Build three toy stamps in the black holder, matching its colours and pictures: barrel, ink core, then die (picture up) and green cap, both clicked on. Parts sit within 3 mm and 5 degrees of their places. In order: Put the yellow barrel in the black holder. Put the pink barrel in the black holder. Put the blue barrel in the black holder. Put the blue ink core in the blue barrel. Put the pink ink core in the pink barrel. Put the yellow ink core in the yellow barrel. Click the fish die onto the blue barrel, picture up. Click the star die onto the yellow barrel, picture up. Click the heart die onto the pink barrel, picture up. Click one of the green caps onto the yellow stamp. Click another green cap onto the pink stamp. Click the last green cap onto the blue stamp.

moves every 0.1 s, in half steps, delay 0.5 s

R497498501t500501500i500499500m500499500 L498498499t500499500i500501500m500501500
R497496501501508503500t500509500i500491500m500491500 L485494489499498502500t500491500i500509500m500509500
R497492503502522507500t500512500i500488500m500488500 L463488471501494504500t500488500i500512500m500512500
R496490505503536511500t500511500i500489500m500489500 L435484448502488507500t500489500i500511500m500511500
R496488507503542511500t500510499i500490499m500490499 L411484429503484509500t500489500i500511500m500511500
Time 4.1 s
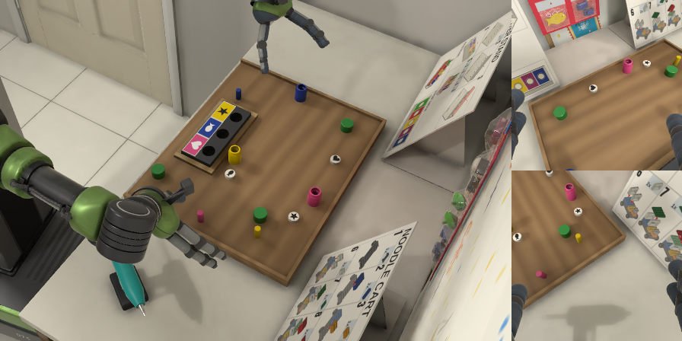C553 R483745400554580526548497412126t500425646i512574647m488574647e390700419 L531744514544559433412515456126t500575645i512426647m488426647e437698550

R493488508504544514500t500511500i500489500m500489500 L395488416505482512500t500489500i500511500m500511500
R493488508504544514500t500511500i500489500m500489500 L390492410505482512500t500489500i500511500m500511500
R495488509504544514500t500512500i500488500m500488500 L388498409505480512500t500489500i500511500m500511500
R497490510504544514500t500511500i500489500m500489500 L390502410504480514500t500489500i500511500m500511500
R497490510502544513500t500511500i500489500m500489500 L390506410502480513500t500489500i500511500m500511500
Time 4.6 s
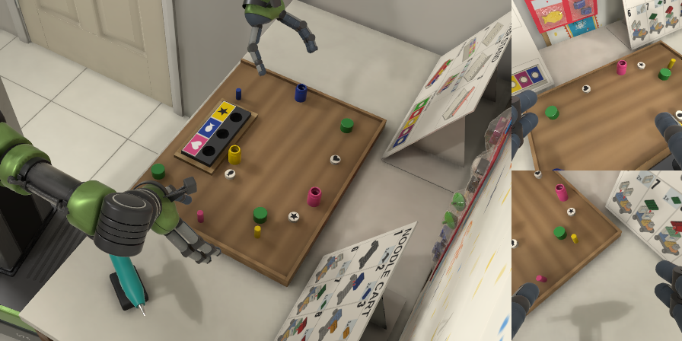C553 R483744400554582518533500405104t500439646i512560647m488560647e387701422 L523742507545562436414513451105t500562646i512440647m488440647e426703548

R497490510503544511500t500511500i500488500m500488500 L390508410502482513500t500489500i500512500m500512500
R494492511503544511500t500512500i500488500m500488500 L390512410502482513500t500489500i500512500m500512500
R496492511505544512500t500512500i500488500m500488500 L390514412504482514500t500488500i500512500m500512500
R496492511504544514500t500512500i500488500m500488500 L397518416503482511500t500495499i500503499m500503499
R496492511504544514500t500513500i500488500m500488500 L406520426503484511500t500483495i500513497m500513497
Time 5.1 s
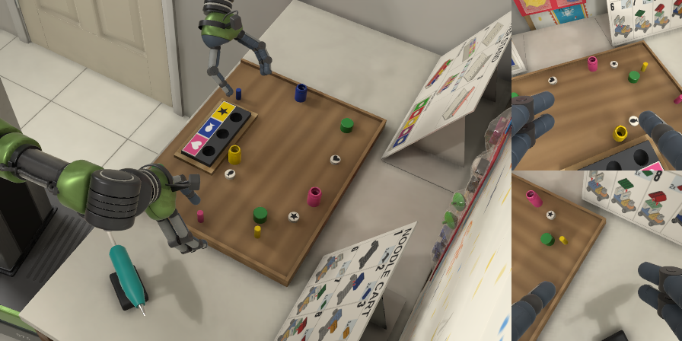C553 R482742402549587506504504400074t500454646i512545647m488545647e383703426 L503742490548568445420508441075t500547646i512454647m488454647e407708544

R496494513502544513500t500512500i500488500m500488500 L423524439501486509500t500497499i500503499m500503499
R496496513502544513500t500511497i500492498m500492498 L439524453502490507500t500485496i500512498m500512498
R496496513502544513500t500504500i500496500m500496500 L460520468501492504500t500503502i500498501m500498501
R496496511504544514500t500509497i500493498m500493498 Lt500493499i500506500m500506500
R496498511504544514500t500517493i500486495m500486495 Lt500507503i500496502m500496502
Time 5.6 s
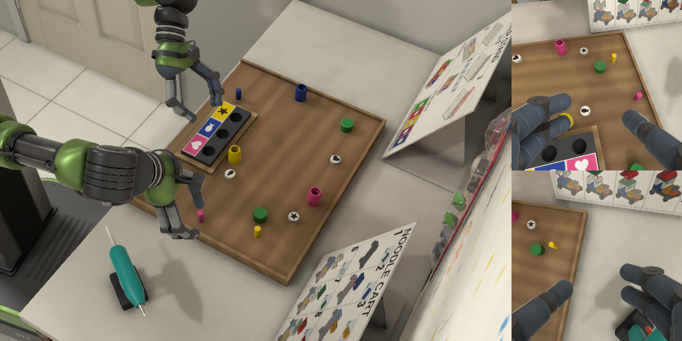C553 R482741403540591493472505404040t500471646i512528647m488528647e379705430 L481745471548574454429503430047t500532645i512468646m488468646e390708548

R496500511504544514500t500503499i500497499m500497499 Li500497501m500497501
R497502510501536509500t500494503i500503502m500503502
Rt500489505
Lt500501500
R497498501500502500500
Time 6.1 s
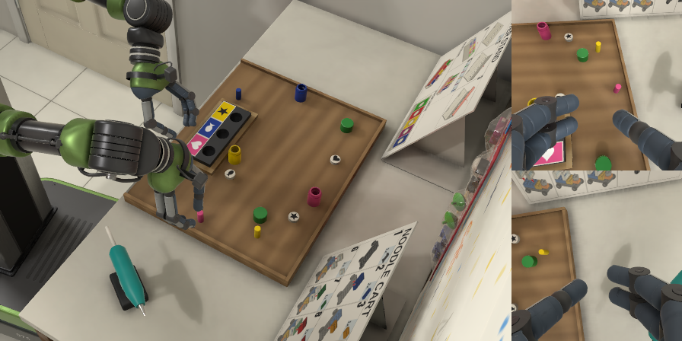C553 R481740406525595484440502420009t500488643i512514645m488514645e378706433 L471750463548577458434500425028t500522644i512477646m488477646e386708552

Ri500501500m500501500
hold
hold
hold
R496498501 L497498501
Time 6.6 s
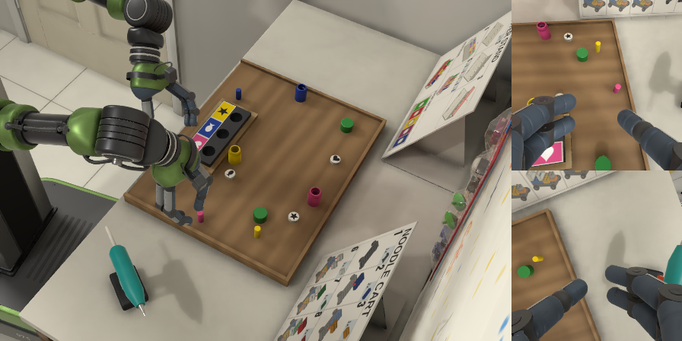C553 R480741407518596481428500431018t500482646i512517647m488517647e378706434 L471750463548577458433500425038t500528646i512473647m488473647e386708552

hold
hold
R497498501
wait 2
B500501499
B503508496
B507521489
R501498504 B512535482
B516546475
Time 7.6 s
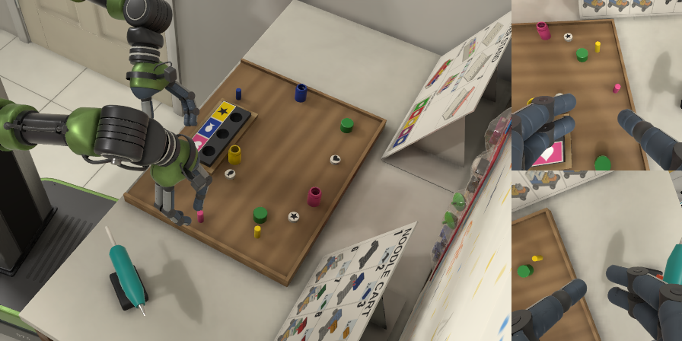C553 R480740407518597481428500431018t500482646i512517647m488517647e378706434 L471749463548577457433500425039t500528646i512473647m488473647e386708552

B519555471
B521560469
B521560468
B520556470
L493498496 B517549473
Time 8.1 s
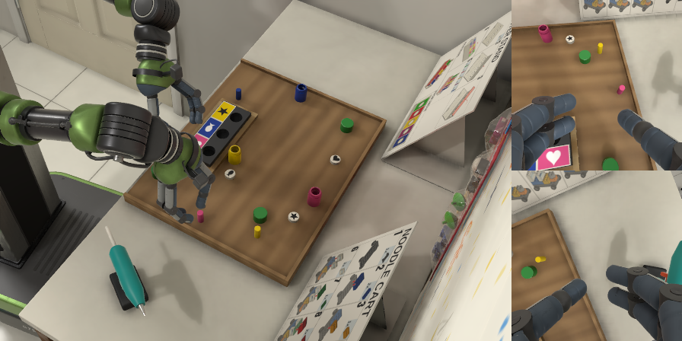C553 R483740410518597481425501434018t500482646i512517647m488517647e383706444 L477749467546577456430501429039t500528646i512473647m488473647e397708561

B514539479
B509526485
B504513493
hold
hold
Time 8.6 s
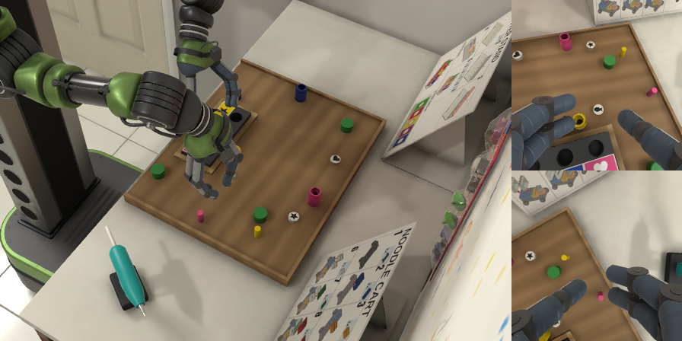C553 R494740422515597479418500443018t500482646i512517647m488517647e397706465 L494750480541577450423500437039t500528646i512473647m488473647e424708580

hold
hold
hold
hold
hold
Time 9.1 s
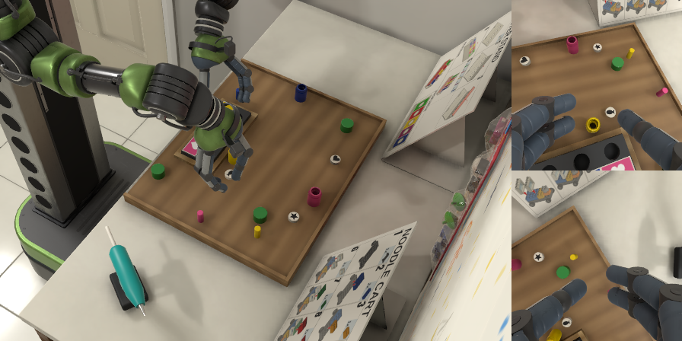C553 R496740424514597478416500445018t500482646i512517647m488517647e401706470 L497749482539577449421500439039t500528646i512473647m488473647e430708584

hold
hold
hold
hold
hold
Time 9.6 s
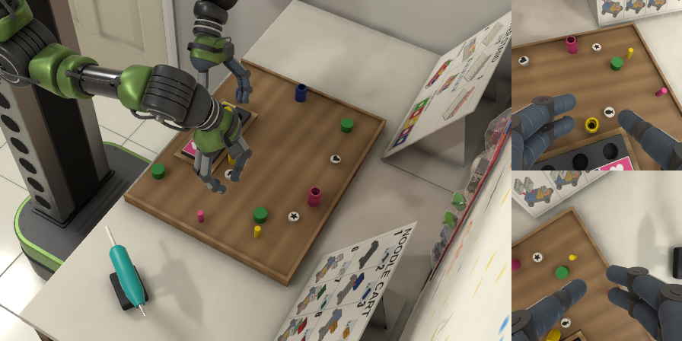C553 R496740424514597478416500445018t500482646i512517647m488517647e401706470 L497750481539577449421500439039t500528646i512473647m488473647e430708584

R499500502 L499502502
R499510502e500512500 L499510502e501512498
R497526501e500528500 L497526501e501528498
R497544501e500544500 L497544501e501544498
R497558501e500552500 L497558501e501552498
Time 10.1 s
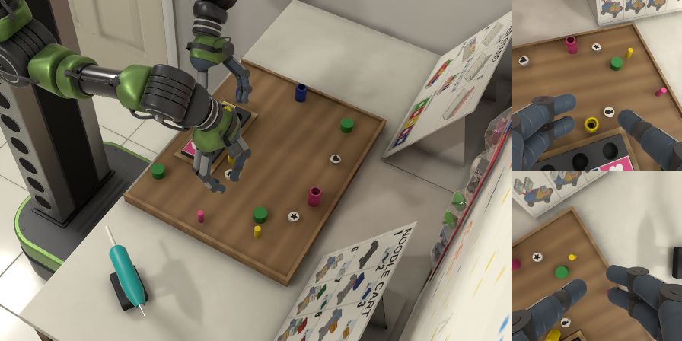C553 R496740424515597478416500445018t500482646i512517647m488517647e401706470 L497749481539577449421500439039t500528646i512473647m488473647e430708584

R499564502e500554500 L499564502e501554498
R499560502e500554500 L499560502e501554498
R499556502e500554500 L499556502e501554498
R497550501e501554498 L497550501e501554498
R497550501e501554498 L497550501e501554498
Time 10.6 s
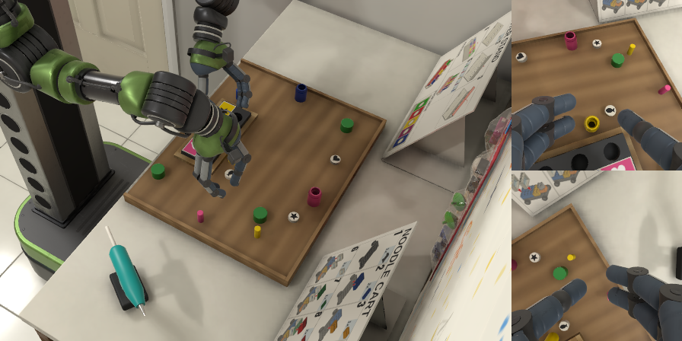C553 R496747424515597478416500445018t500482646i512517647m488517647e401712470 L497756481539577449421500439039t500528646i512473647m488473647e430714584

R497550501e503554499 L497550501e501554498
R497552501e503554499 L498552499e501554498
R497546501e503554499 L500546500e501554498
R499532502e503546497 L500532500e501546498
hold
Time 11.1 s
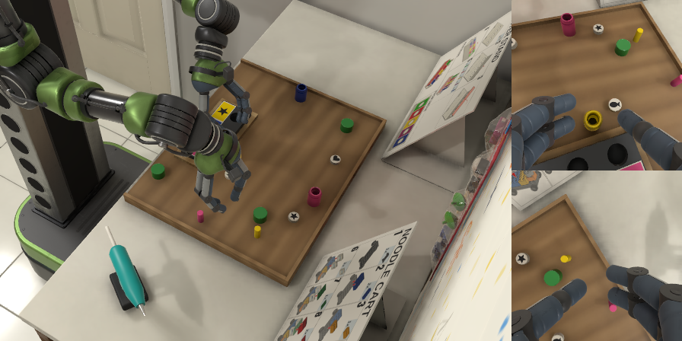C553 R496758424515597478416500445018t500482646i512517647m488517647e400721470 L497767482539577449421500439039t500528646i512473647m488473647e430723584

hold
hold
R497500501
hold
hold
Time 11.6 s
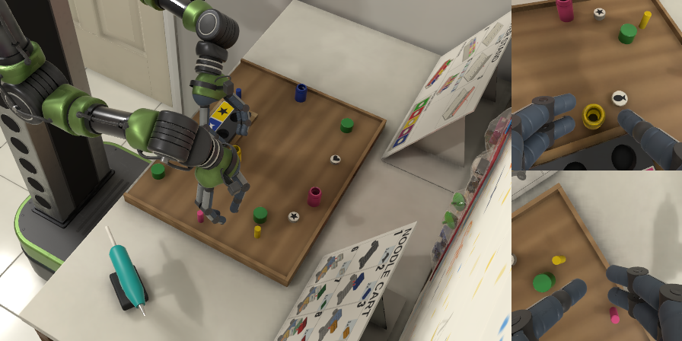C553 R496768424515597478416500445018t500482646i512517647m488517647e401733470 L497777481540577449421500439039t500528646i512473647m488473647e430735584

L503530497
L506556494
L507568492
L506558496
L503536499
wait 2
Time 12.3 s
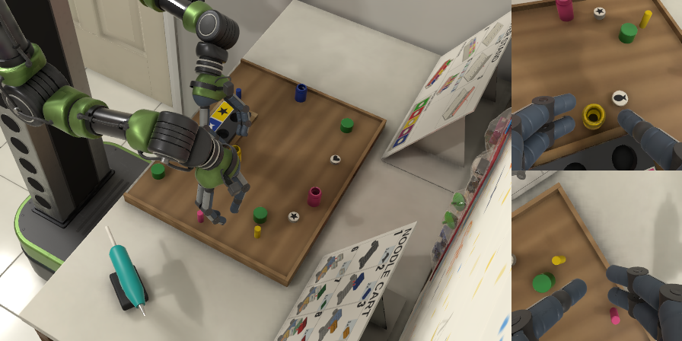C553 R496768424515597478416500445018t500482646i512517647m488517647e401733470 L497778481539577449421500439039t500528646i512473647m488473647e430735584

L497500501
hold
hold
Lt500495500i500505500m500505500
hold
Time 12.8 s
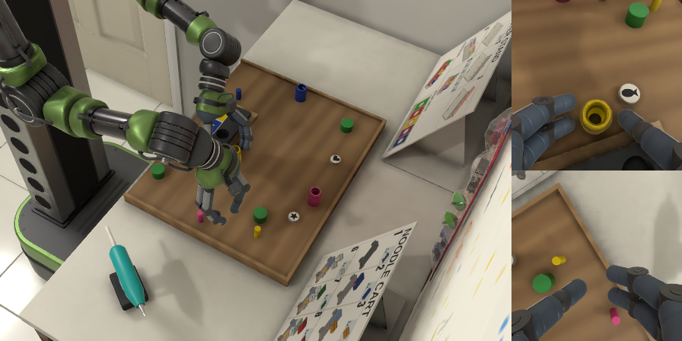C553 R496768424515597478416500445018t500482646i512517647m488517647e401733470 L499788480539577449421500439039t500528646i512473647m488473647e432736582

Lt500495500i500505500m500505500
Lt500494500i500505500m500505500
Lt500495500i500505500m500505500
Lt500495500i500505500m500505500
Lt500499500i500501500m500501500
Lt500495498i500502499m500503499
Lt500492497i500504498m500505498
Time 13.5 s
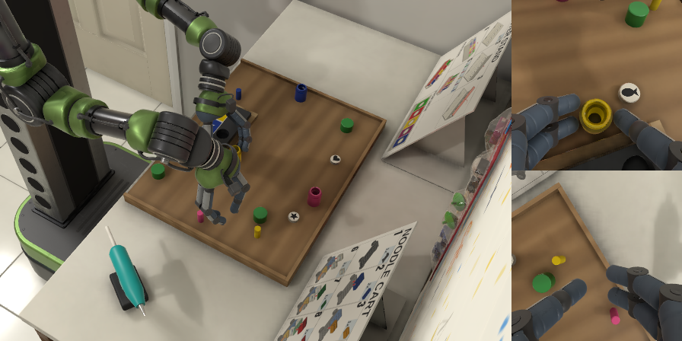C553 R496768424515597478416500445018t500482646i512517647m488517647e401733470 L499788480539577449421500439029t500523646i512477647m488477647e432736582

Lt500490496i500507497m500507497
L499490502i500507498
L499472502m500508498
L499456516i500507498
L500448546501496498500
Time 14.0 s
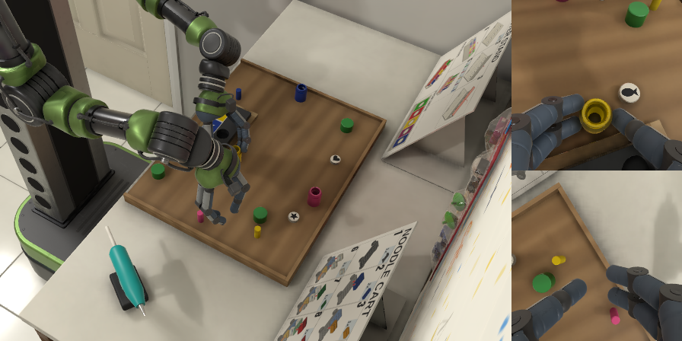C553 R496768424515597478416500445018t500482646i512517647m488517647e401733470 L499788480540577449421500439024t500520646i512480647m488479647e432736582

L500452580503494497500
L500462605504492495500
L500478611504490495500
L498494604504490495500
L500506586504492495500
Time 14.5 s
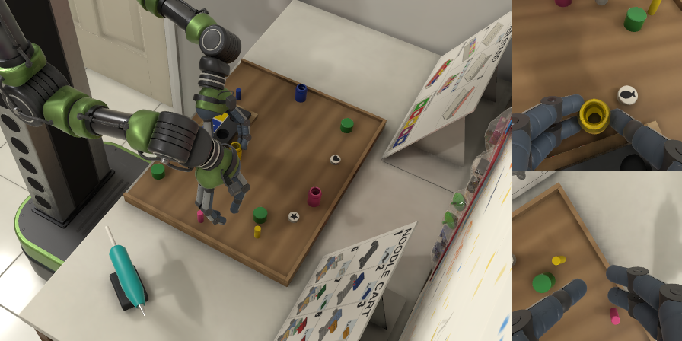C553 R496768424515597478416500445018t500482646i512517647m488517647e401733470 L499784481539577449421500439022t500519645i512480646m488479647e430735584

L499514567504494495500
L500514546503496497500
L498510527
hold
hold
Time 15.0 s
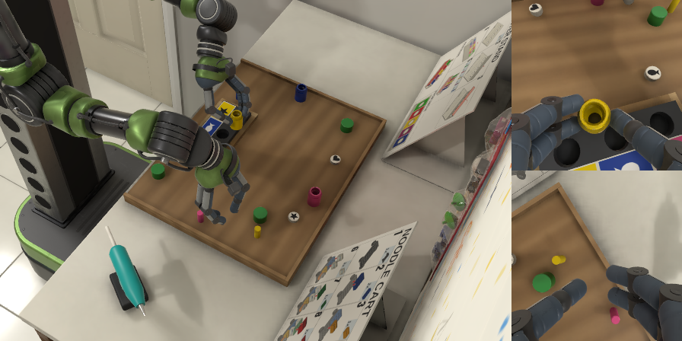C553 R496768424515597478416500445018t500482646i512517647m488517647e401733470 L499778500544577453424503435022t500519645i512480646m488479647e419733590

hold
Lt500493498m500508497
L500502500
L498510499502500501500
L496518499504500501500
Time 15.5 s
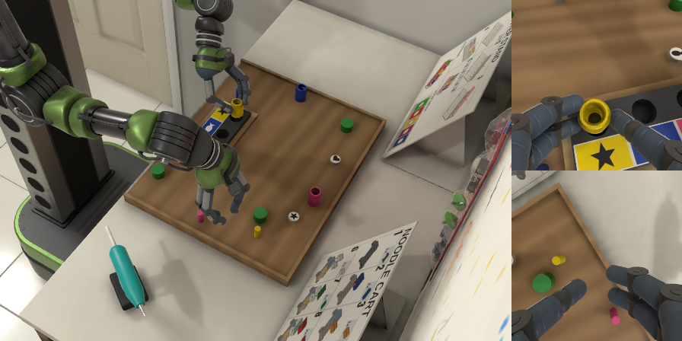C553 R496768424515597478416500445018t500482646i512517647m488517647e401733470 L499780509547576456426506433022t500519645i512480646m488479647e413732592

L496522499
L496522499
L498522499
L497520501
L497514501
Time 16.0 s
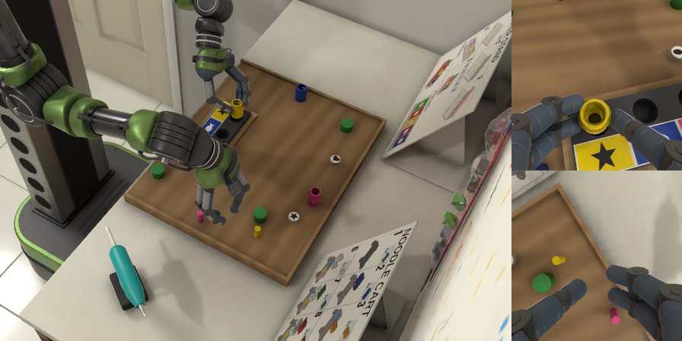C553 R496768424515597478416500445018t500482646i512517647m488517647e401733470 L499782509547577457426507433022t500519645i512480646m488480646e413732592

hold
hold
hold
Lt500496499i500504499m500504499
L500502500t500499500i500500501m500500501
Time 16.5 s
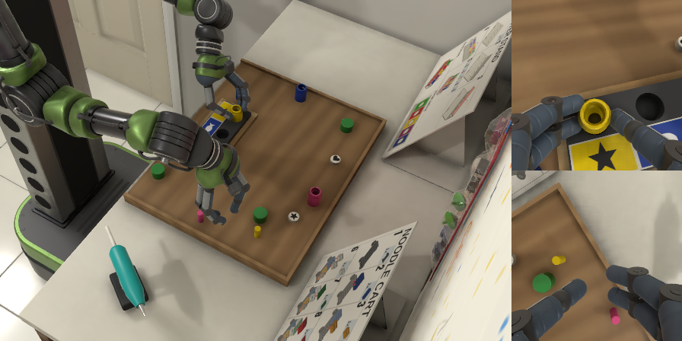C553 R496768424515597478416500445018t500482646i512517647m488517647e401733470 L499786509546578457426507433022t500519645i512480646m488480646e414732592

L500500500t500501500i500498500m500498500
L500494500t500503500i500497500m500497500
L499468502t500504500i500496500m500496500
L504442495499500502500t500507500i500494500m500493500
L522438469497500501500m500496500
L546452437
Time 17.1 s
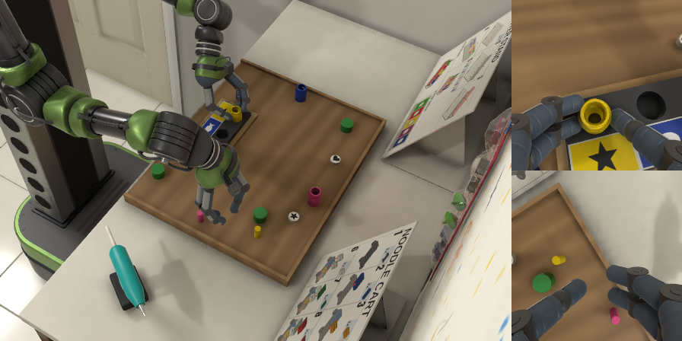C553 R496768424515597478416500445018t500482646i512517647m488517647e401733470 L499787509546578457426507433023t500520645i512480647m488479646e414732592

L569470411494502498500
L579482397494502498500t500501500
L583490392492502499500
L584494390492502499500
L584496390
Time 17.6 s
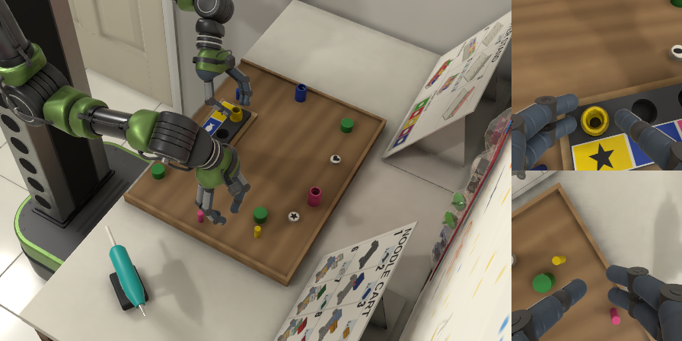C553 R496768424515597478416500445018t500482646i512517647m488517647e401733470 L500780508546578457426506433036t500527645i512474647m488473647e415732591

L584498390494502498500
L584500390492502498500
L583504392492504499500
L576508401
L568510413494502500500
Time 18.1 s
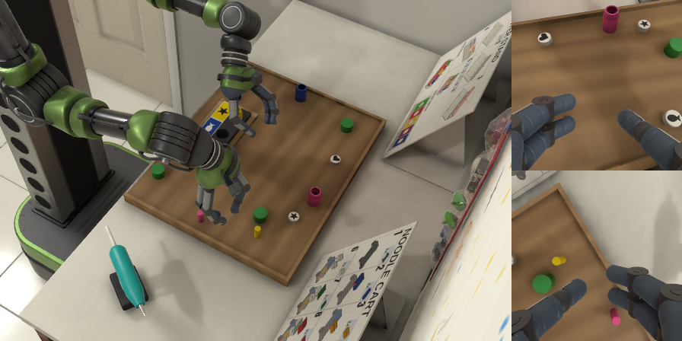C553 R496768424514597478416500445018t500482646i512517647m488517647e401733470 L516776487546576453426504433038t500528645i512472647m488473647e435736578

L554512429
L540512448496500499500
L522508469
L511504487
hold
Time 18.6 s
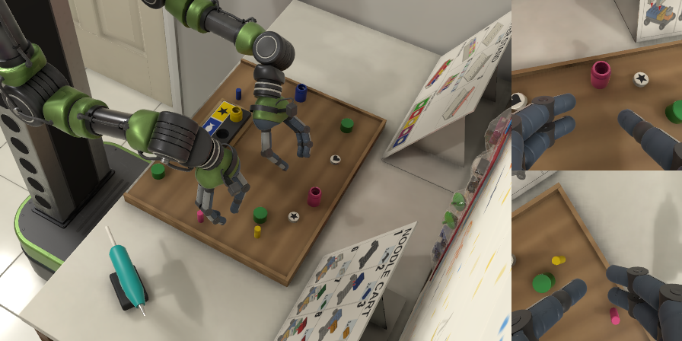C553 R496768424515597478416500445018t500482646i512517647m488517647e401733470 L533777464545573449424501435039t500528645i512472647m488473647e456733560

hold
hold
L503520497498502499500
L507540492
L507550492
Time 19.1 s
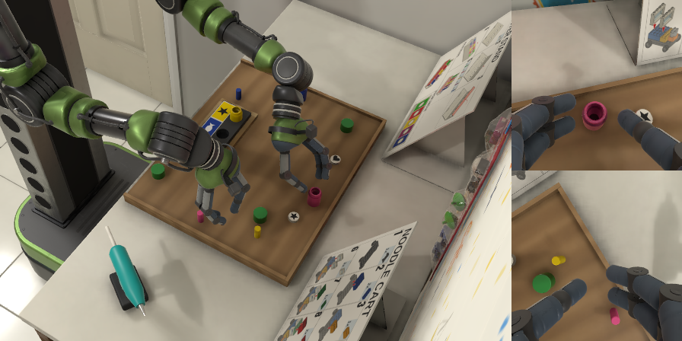C553 R496768424515597478416500445018t500482646i512517647m488517647e400733470 L542780453545572447424500435039t500528645i512472647m488473647e466728551

L506542494
L501526498
hold
hold
hold
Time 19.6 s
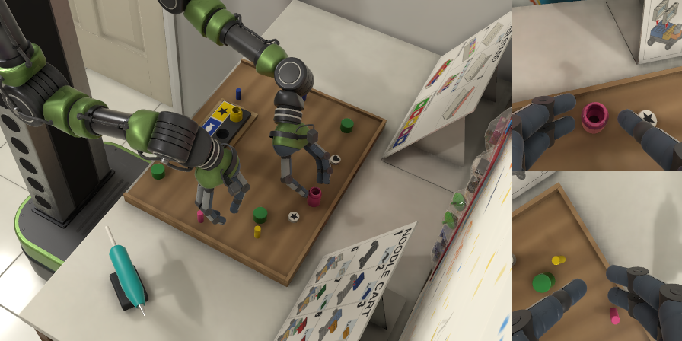C553 R496768424515597478416500445018t500482646i512517647m488517647e401733470 L543785452545572446424500436039t500528645i512472647m488473647e468726549

hold
hold
Lt500495500i500505500m500505500
hold
Lt500495500i500505500m500505500
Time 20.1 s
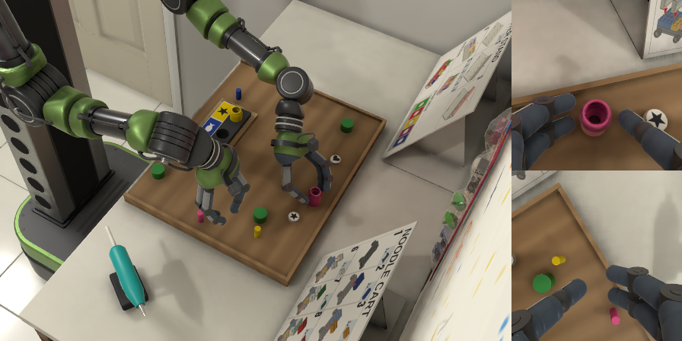C553 R496768424515597478416500445018t500482646i512517647m488517647e400733470 L543788451545572446424500436039t500528645i512472647m488473647e469726548

Lt500495500i500505500m500505500
Lt500495500i500505500m500505500
Lt500495500i500505500m500505500
Lt500501500i500506500m500500499
Li500502500
Lt500495499i500502499m500504499
Lt500490497i500503498m500506499
